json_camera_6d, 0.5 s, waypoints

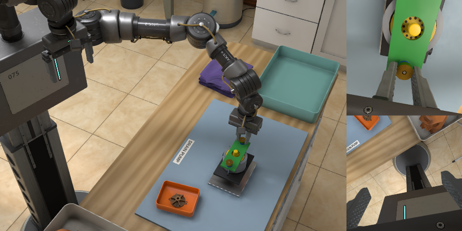R -279 -131 1254, 0 70 72, -73 50 -47, 110. L 259 87 1695, 1 70 72, -86 -36 36, 23. Base. Camera 2281, -1 -70 -72
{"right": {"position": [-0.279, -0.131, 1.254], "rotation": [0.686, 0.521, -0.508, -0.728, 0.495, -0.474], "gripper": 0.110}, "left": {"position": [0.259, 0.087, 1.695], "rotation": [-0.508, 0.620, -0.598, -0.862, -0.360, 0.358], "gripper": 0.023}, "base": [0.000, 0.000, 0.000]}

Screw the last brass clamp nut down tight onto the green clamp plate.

{"right": {"position": [-0.279, -0.132, 1.254], "rotation": [0.685, 0.521, -0.508, -0.728, 0.495, -0.474], "gripper": 0.110}, "left": {"position": [0.258, 0.087, 1.695], "rotation": [-0.985, -0.121, 0.123, 0.172, -0.706, 0.686], "gripper": 0.017}, "base": [0.000, 0.000, 0.000]}
